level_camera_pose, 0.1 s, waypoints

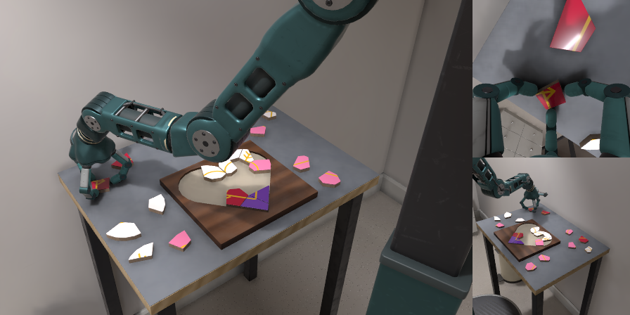R -317 726 841, 0 100 0, 78 0 -62, 48, tips 0 -33 136, 28 16 136, -28 16 136. Base. Camera 731, 0 61 80, 100 0 0
R421682460500600500578500438048t500500500i500500500m500500500 B500500500

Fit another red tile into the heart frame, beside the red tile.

R421682460500600500578500438036t500508500i493496500m507496500
